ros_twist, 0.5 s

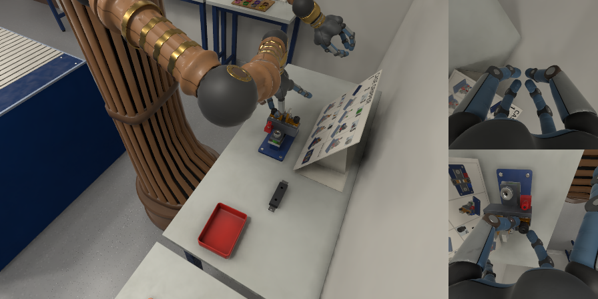R 501 43 158, 11 11 -99, -68 74 0, 27, tips 0 -23 179, 145 0 158, 0 24 179, -144 0 160. L 674 460 238, 75 27 -60, -11 95 29, 19, tips 0 19 179, 20 0 179, 0 -19 179, -19 0 179. Base. Camera 654 -721 845, -27 57 -78, 90 43 0

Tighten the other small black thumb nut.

right_twist: {linear: {x: -0.001, y: 0.000, z: 0.001}, angular: {x: -0.01, y: 0.00, z: -0.03}}
right_gripper: {position: 0.005}
right_thumb: {thumb_x: 0.000, thumb_y: 0.011, thumb_z: -0.005}
right_index: {index_x: -0.003, index_y: 0.000, index_z: 0.003}
right_middle: {middle_x: 0.000, middle_y: -0.014, middle_z: -0.007}
right_ring: {ring_x: 0.005, ring_y: 0.000, ring_z: 0.005}
left_twist: {linear: {x: 0.000, y: 0.000, z: 0.000}, angular: {x: 0.00, y: 0.00, z: 0.00}}
left_gripper: {position: 0.019}
left_thumb: {thumb_x: 0.000, thumb_y: 0.000, thumb_z: 0.000}
left_index: {index_x: 0.000, index_y: 0.000, index_z: 0.000}
left_middle: {middle_x: 0.000, middle_y: 0.000, middle_z: 0.000}
left_ring: {ring_x: 0.000, ring_y: 0.000, ring_z: 0.000}
cmd_vel: {linear: {x: 0.000, y: 0.000}, angular: {z: 0.000}}
